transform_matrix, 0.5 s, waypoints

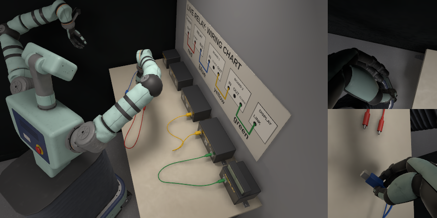R 613 -71 104, 61 18 -77, -78 26 -56, 9, tips 15 42 101, 18 64 105, 4 63 106. L 502 272 271, 27 -59 -76, 28 -71 65, 24, tips 13 -21 105, 18 -58 105, 3 -58 106. Base. Camera -56 -716 926, 51 39 -76, 60 -80 -1
right matrix: -0.099 -0.785 0.612 0.613 -0.949 0.259 0.178 -0.071 -0.299 -0.563 -0.771 0.104; gripper: 0.009; thumb: 0.015 0.042 0.101; index: 0.018 0.064 0.105; middle: 0.004 0.063 0.106
left matrix: 0.923 0.277 0.266 0.502 0.383 -0.708 -0.593 0.272 0.024 0.650 -0.760 0.271; gripper: 0.024; thumb: 0.013 -0.021 0.105; index: 0.018 -0.058 0.105; middle: 0.003 -0.058 0.106
base: 0.000 0.000 0.000

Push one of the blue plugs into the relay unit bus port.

right matrix: 0.422 -0.538 0.729 0.637 -0.883 -0.065 0.464 -0.099 -0.203 -0.840 -0.503 0.105; gripper: 0.000; thumb: 0.016 0.047 0.099; index: 0.018 0.058 0.105; middle: 0.004 0.064 0.106
left matrix: 0.923 0.277 0.266 0.502 0.383 -0.708 -0.593 0.271 0.025 0.650 -0.760 0.271; middle: 0.003 -0.058 0.105
